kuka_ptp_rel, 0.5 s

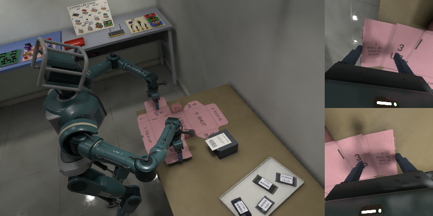R joints 80 45 -94 99 79 -84 57, 465 -218 42, 0 -7 -100, -2 -100 7, 92. L joints 80 45 -94 98 80 -84 54, 465 220 41, -2 7 -100, -1 -100 -7, 91. Torso joints 367. Base. Camera 274 -1013 1113, 14 73 -67, 95 -29 -12

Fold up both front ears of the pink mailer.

R: PTP_REL {A1 1.64, A2 2.84, A3 4.49, A4 3.10, A5 5.07, A6 -0.36, A7 -0.69}
R: GRIP(80.3)
L: PTP_REL {A1 1.77, A2 2.12, A3 4.34, A4 2.32, A5 5.36, A6 -1.22, A7 -0.59}
L: GRIP(79.5)
